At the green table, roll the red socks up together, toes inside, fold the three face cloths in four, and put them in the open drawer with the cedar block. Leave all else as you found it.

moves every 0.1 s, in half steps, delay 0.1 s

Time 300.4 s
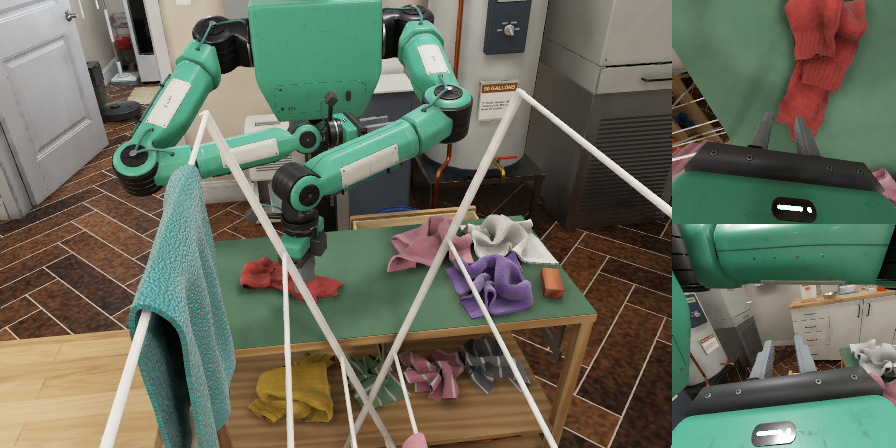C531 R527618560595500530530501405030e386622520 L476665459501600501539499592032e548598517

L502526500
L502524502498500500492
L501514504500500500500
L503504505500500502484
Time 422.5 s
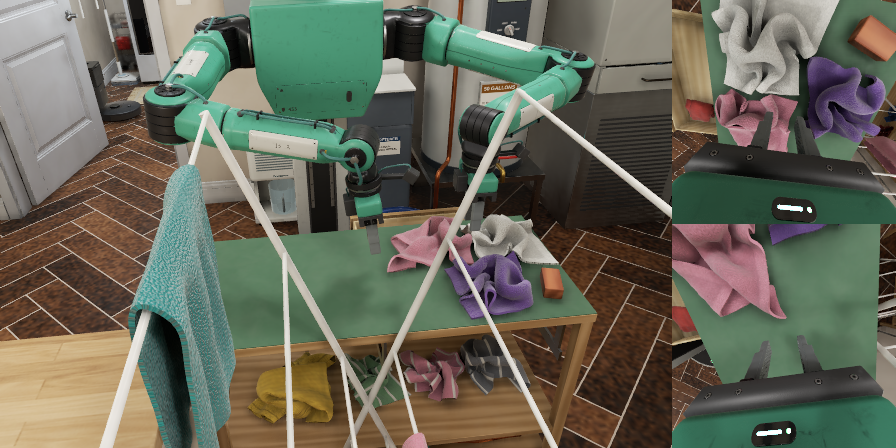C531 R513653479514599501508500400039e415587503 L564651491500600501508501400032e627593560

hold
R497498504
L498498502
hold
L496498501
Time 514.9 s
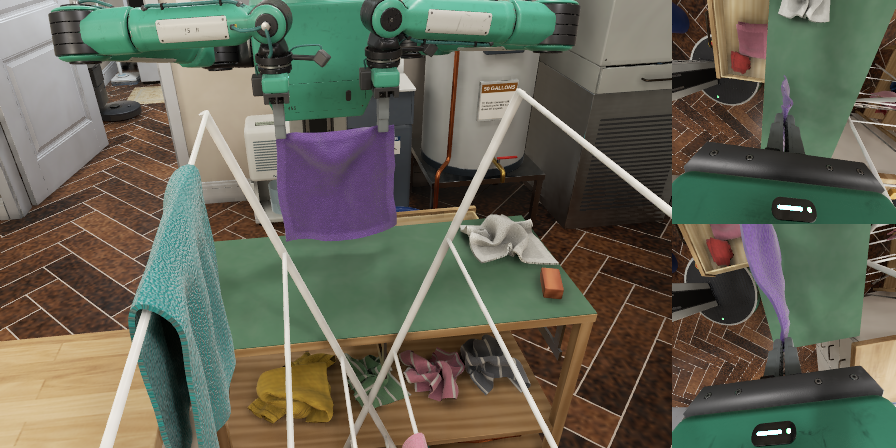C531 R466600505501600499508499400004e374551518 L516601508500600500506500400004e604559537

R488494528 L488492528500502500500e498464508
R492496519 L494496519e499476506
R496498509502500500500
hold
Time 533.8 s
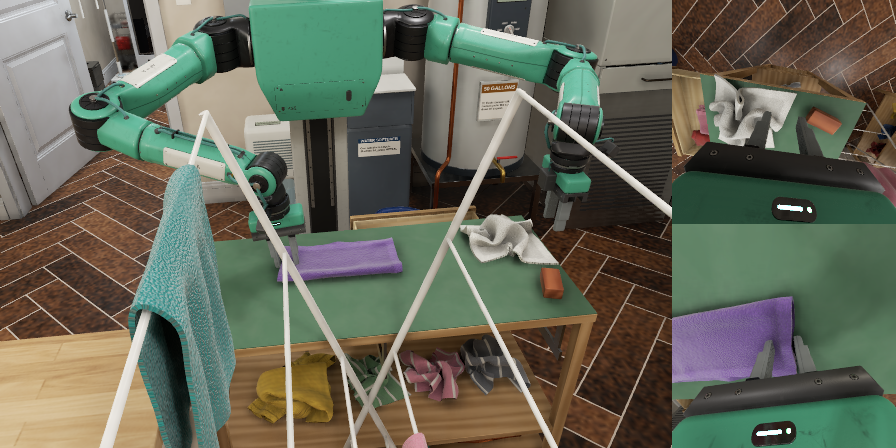C531 R466669489513599501401513491029e372594516 L604648486500600506508506401037e633593572

R504500503501500496500
R504500503501500494497
R504500503
R504500503499500496496
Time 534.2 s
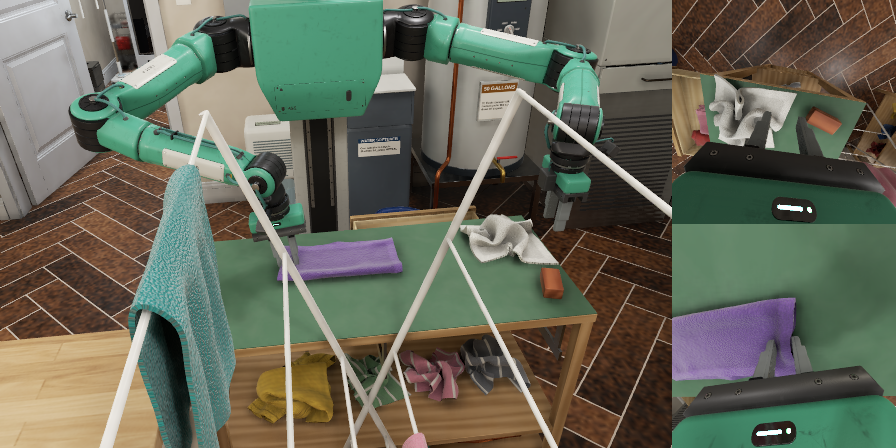C531 R467669489516599501402516492023e371595517 L604648486500600506508506401037e633593572

R506500501499500494500
R504500503501500494497
R504500503
R504500503500500500496
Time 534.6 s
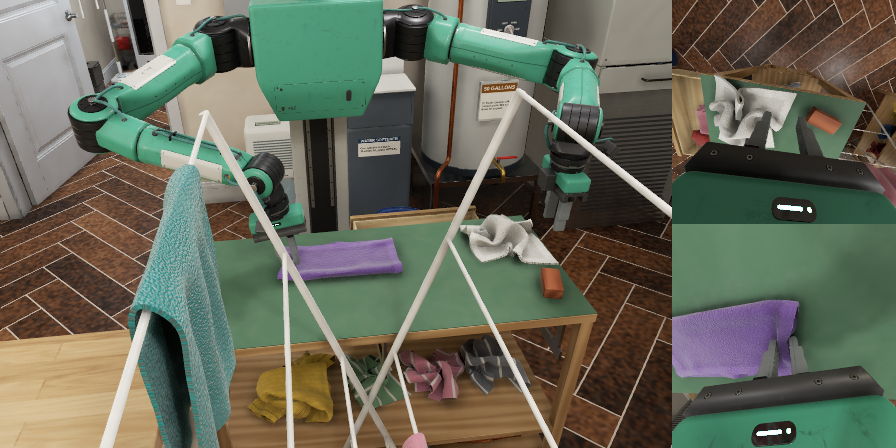C531 R468669489519598501402519492016e370595517 L604648487500600506508506401037e633593572

R504500503
R504500503500500500494
hold
R502500502
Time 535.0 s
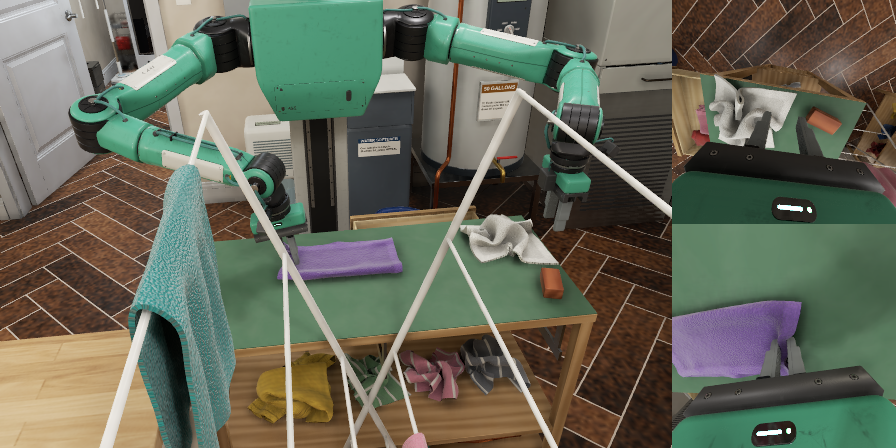C531 R469669489519598502402519492011e371595517 L604648486500600506508506401037e633593572

R502500502498500500495
R502500500498500500495
R502500502
R502500502
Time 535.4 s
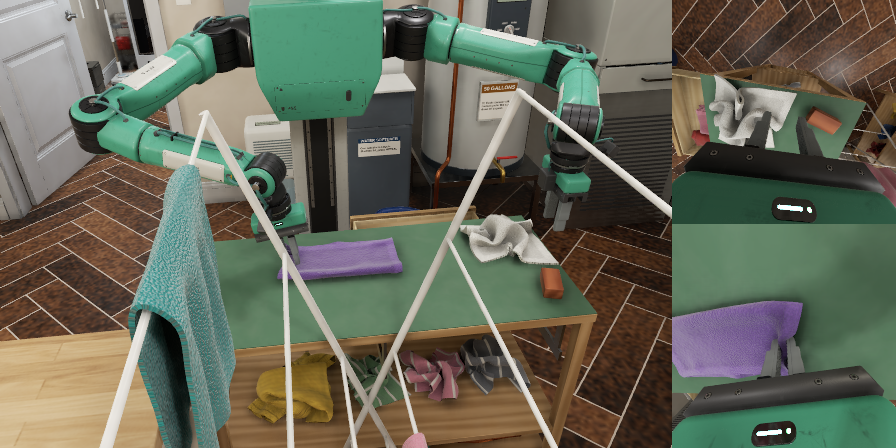C531 R469669489519598501402519492010e371596517 L604647487500600506508506401037e633593572

hold
hold
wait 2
R502488502500500502500
R502476502501500504500e508482491
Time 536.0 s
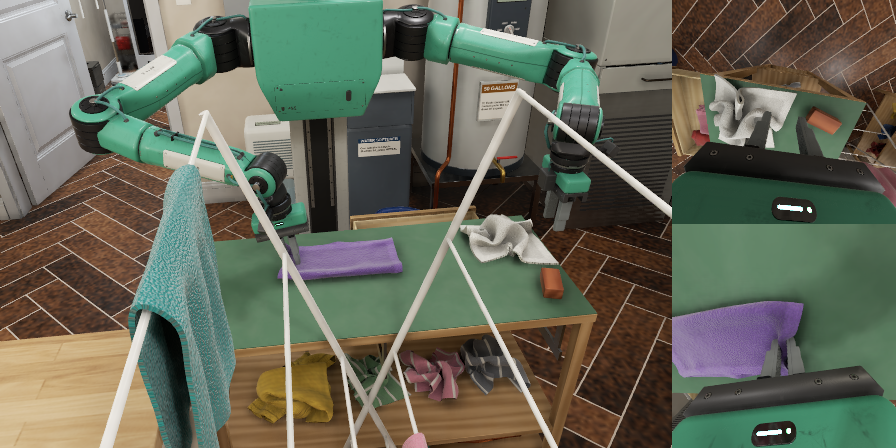C531 R469668489519598501402519492010e372595517 L604647486500600506508506401037e633593572

R504470501501500504500e513476488
R504468501499500506500e515480489
R506468501498500508500
R510466502498500508500
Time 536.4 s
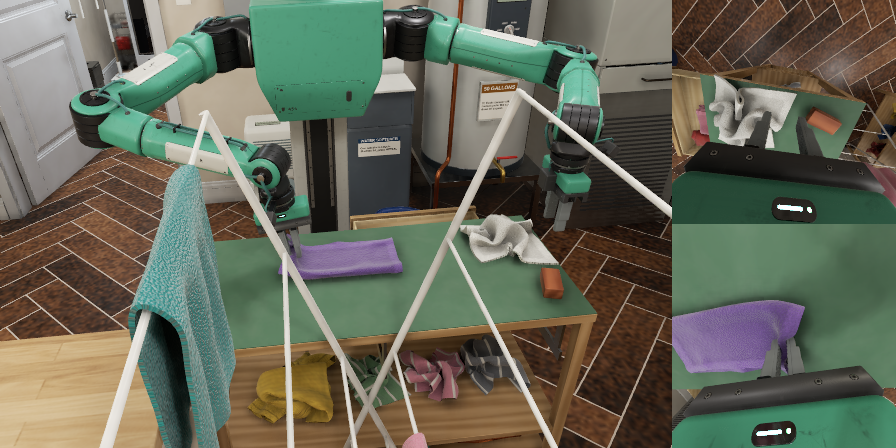C531 R470662489515599501401515492010e374590514 L604648486500600506509506401037e633593572

R516466503498500508500
R520466504498500510500
R524468503500500510500
R524468503500500512500
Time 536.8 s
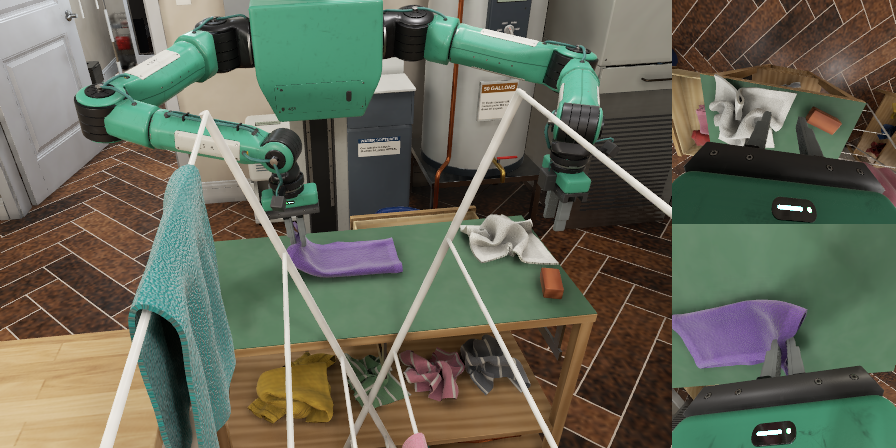C531 R474655489508600500401508492010e381586511 L604647486500600506509506401037e633593572

R526470503499500514500
R530470504497500514500
R534472505497500516500
R534474503499500516500e567474481 Le497504495
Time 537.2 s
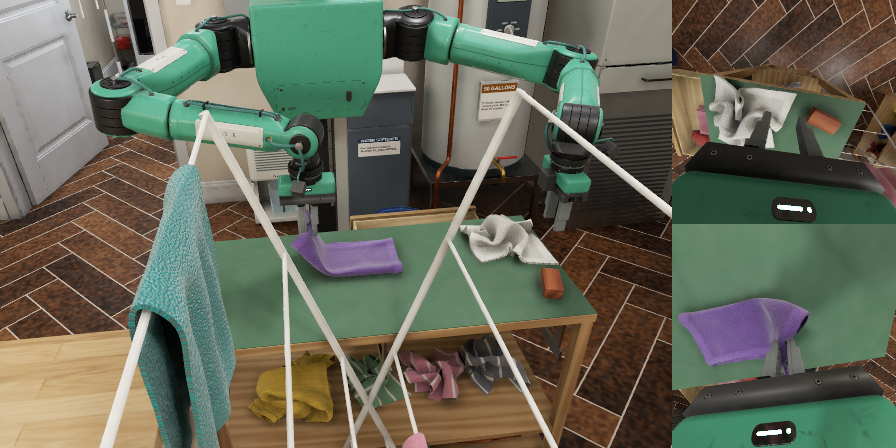C531 R481649490498600499400498492010e393582506 L604648486500600506508506401037e633593572

R536480503499500516500
R536484503499500516500
R536492505497500516500
R534498505497500516500
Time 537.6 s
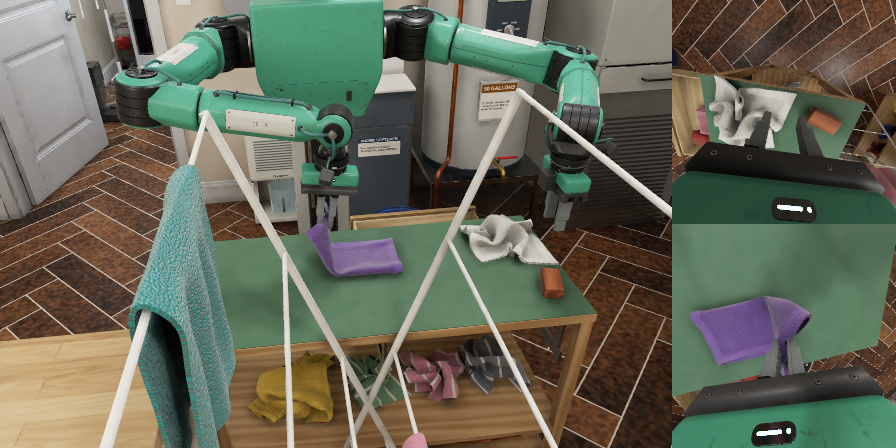C531 R490645491486599499401486492010e407577503 L604648486500600506508506401037e633593572

R534506503497500516500
R536510503499500514500
R536514505499500514500
R534514505497500514500
